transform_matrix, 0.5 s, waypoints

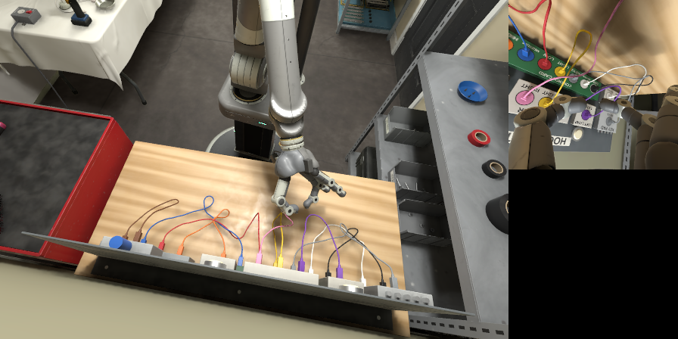R 502 296 1000, 62 41 -67, -68 71 -20, 21, tips 0 -23 158, 30 124 158, 0 21 160, -30 125 156. Base. Camera 760 216 1666, -45 -11 -89, -30 95 3
matrix: -0.388 -0.677 0.625 0.502 -0.580 0.707 0.405 0.296 -0.716 -0.205 -0.667 1.000; gripper: 0.021; thumb: 0.000 -0.023 0.158; index: 0.030 0.124 0.158; middle: 0.000 0.021 0.160; ring: -0.030 0.125 0.156
base: 0.000 0.000 0.000

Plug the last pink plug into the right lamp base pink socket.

matrix: -0.044 -0.939 0.342 0.464 -0.794 0.241 0.559 0.284 -0.607 -0.247 -0.755 0.970; index: 0.030 0.125 0.156
